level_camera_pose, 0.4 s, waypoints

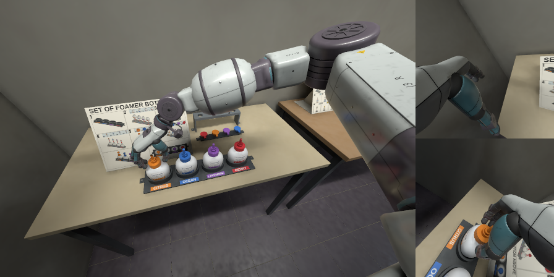R -218 456 346, 0 100 0, -96 0 -28, 59, tips 21 19 153, 34 98 154, 9 98 154. L -563 175 257, 0 100 -1, 84 -1 -54, 119, tips 21 14 152, 30 -130 154, 6 -130 154. Base. Head -14 44. Camera 577, 0 69 72, 100 0 0
R446614337500600500404500472059t500500500i500500500m500500500 L359544314500600499584499446119t500500500i500500500m500500500 B500500500 E500500

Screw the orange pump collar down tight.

R445614336500600500409500458048t500505500i500494500m500494500
